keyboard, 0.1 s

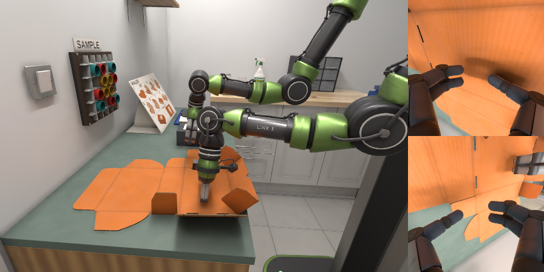R -45 338 747, -12 85 -51, 7 -50 -86, 40, tips 0 -29 130, 12 28 130, -12 28 130. L 10 406 564, -8 91 40, -4 40 -91, 38, tips 0 27 128, 12 -28 130, -12 -28 130. Base. Camera 1240, 1 38 93, 100 -3 0

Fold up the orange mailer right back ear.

R> a3 f11 w2 x1 L> z21
